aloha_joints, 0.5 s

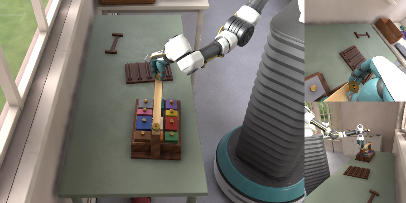R joints 45 5 54 -34 -108 100, 537 -382 180, 0 -1 -100, -37 -93 0, 19, tips 14 29 124, 24 61 126, 6 64 125, -10 42 57, -22 41 51. Torso joints 427. Base. Camera 1321 267 1030, -54 -47 -70, -66 75 0
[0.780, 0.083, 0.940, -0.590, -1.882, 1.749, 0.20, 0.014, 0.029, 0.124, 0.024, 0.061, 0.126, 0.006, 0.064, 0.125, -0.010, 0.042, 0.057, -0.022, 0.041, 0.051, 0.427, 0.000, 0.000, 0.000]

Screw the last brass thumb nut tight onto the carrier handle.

[0.673, 0.087, 1.131, -0.600, -1.790, 1.480, 0.35, 0.015, 0.020, 0.124, 0.023, 0.072, 0.126, 0.006, 0.072, 0.126, -0.010, 0.040, 0.061, -0.021, 0.040, 0.054, 0.427, 0.000, 0.000, 0.000]
